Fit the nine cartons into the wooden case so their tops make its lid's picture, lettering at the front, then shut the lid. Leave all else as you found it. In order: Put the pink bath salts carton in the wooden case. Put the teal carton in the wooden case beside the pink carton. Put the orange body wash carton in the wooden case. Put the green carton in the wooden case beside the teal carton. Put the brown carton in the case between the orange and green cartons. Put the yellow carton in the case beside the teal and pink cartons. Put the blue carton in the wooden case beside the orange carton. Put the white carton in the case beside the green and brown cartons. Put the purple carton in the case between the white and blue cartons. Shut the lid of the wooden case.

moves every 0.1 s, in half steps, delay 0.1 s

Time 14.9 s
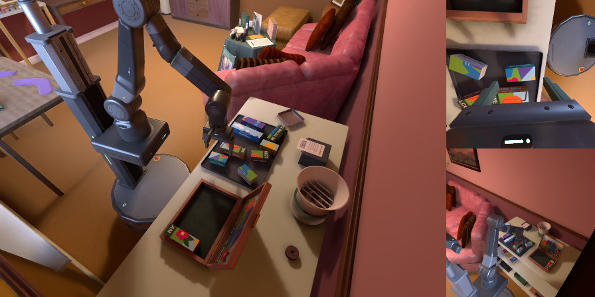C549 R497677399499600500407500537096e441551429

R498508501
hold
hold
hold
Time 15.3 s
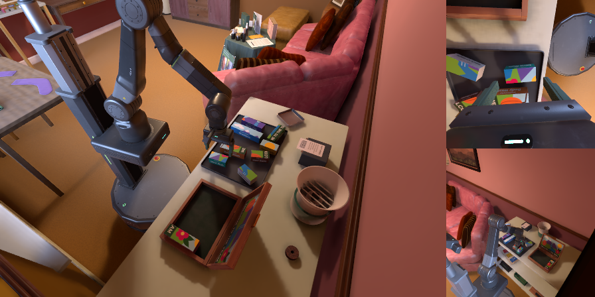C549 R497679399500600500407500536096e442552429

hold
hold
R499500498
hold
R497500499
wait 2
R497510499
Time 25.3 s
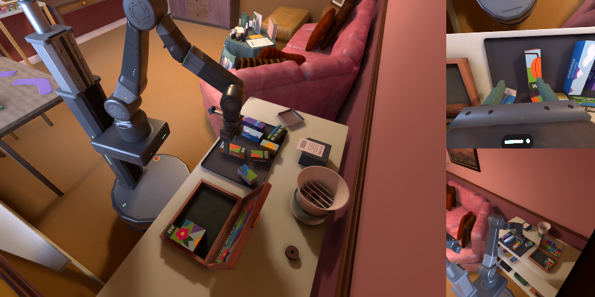C549 R510673405500600500540500592068e445553431

R515524537
R504522514500500500497
R499514503
R498508501502502499497
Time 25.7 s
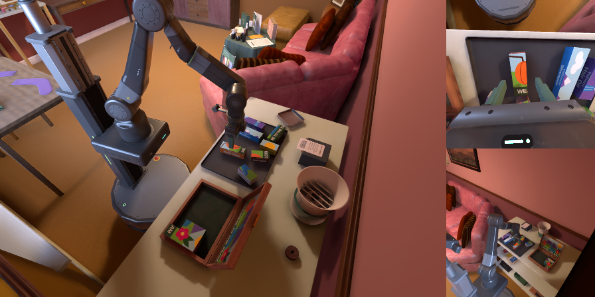C549 R513678412500600500537501593062e450556435

hold
R499500498500500500497
hold
hold
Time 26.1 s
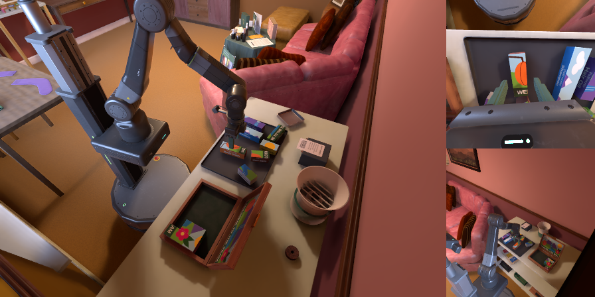C549 R513679412500600500537500593056e451556435

R498498501
hold
hold
R497500499
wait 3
R497510497
R498524494
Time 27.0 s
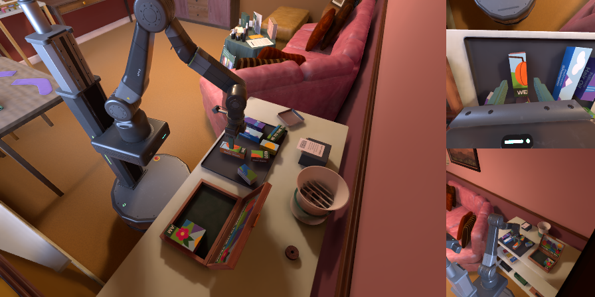C549 R513679412500600500537500593056e451556435

R498532494
R497532499
R498526501
R498518501
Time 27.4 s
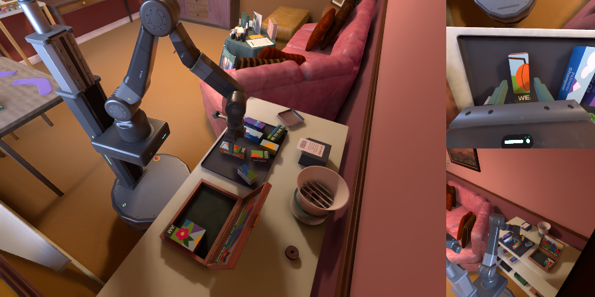C549 R513686411500600500538500593056e454559434

R498512501
hold
R498500501
R497498499500502500481
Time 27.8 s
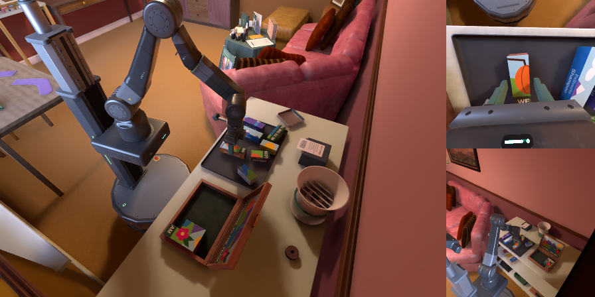C549 R513688411500600500538500593056e456560434

R497500499
hold
hold
R498498501
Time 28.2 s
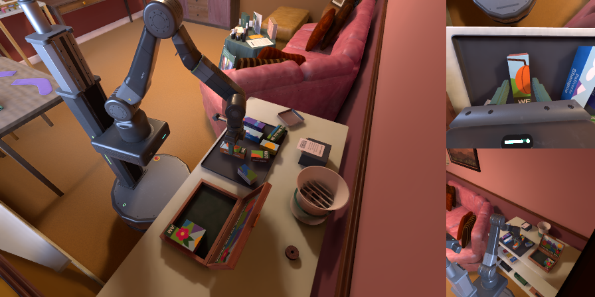C549 R513688411500600500538500592040e456560434

hold
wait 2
R498482501
R497464499
R494446485499510498500
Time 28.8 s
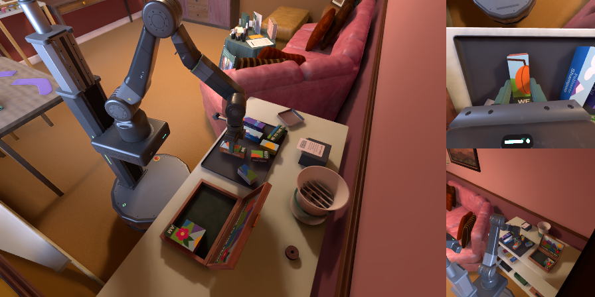C549 R513687411499600500538500592038e456560434

R487438469500524500500
R481446454500556500500
R480462446500586500500
R480474446500600500500
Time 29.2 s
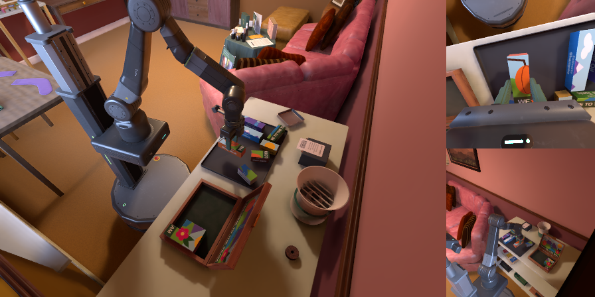C549 R510675404500600500564500577038e448555432

R478480448500604500500
R477486451500604500500
R480490452500604500500
R480490452498604501500
